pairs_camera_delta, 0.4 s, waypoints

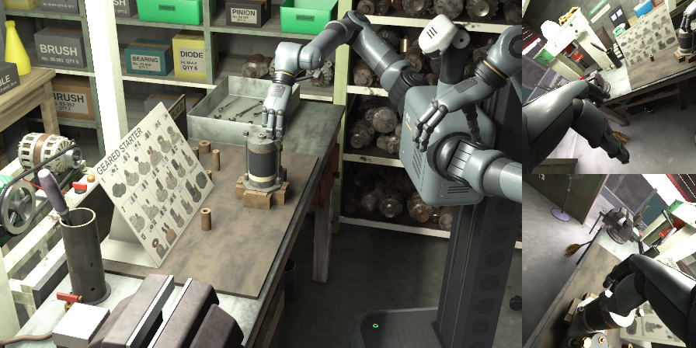R 52 -112 1859, -2 89 46, -38 42 -82, 19, tips 17 29 124, 25 65 125, 6 65 124, -13 40 66. L 374 -73 1335, 1 87 49, 100 -5 7, 96, tips 17 13 122, 29 -106 123, 6 -107 125, -18 -107 121. Base. Camera 1848, -1 -87 -49

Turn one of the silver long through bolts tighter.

R: position x=-2 y=-1 z=+2 rotation rx=-0.2 ry=-39.6 rz=-22.9 grip=+1 thumb thumb_x=+0 thumb_y=-1 thumb_z=+0 index index_x=+0 index_y=+0 index_z=+0 middle middle_x=+0 middle_y=-1 middle_z=+0 ring ring_x=+0 ring_y=+0 ring_z=+0 | L: position x=-1 y=+0 z=+0 rotation rx=+0.3 ry=-0.1 rz=+0.1 | base forward=+0 left=+0 turn_left=+0.0
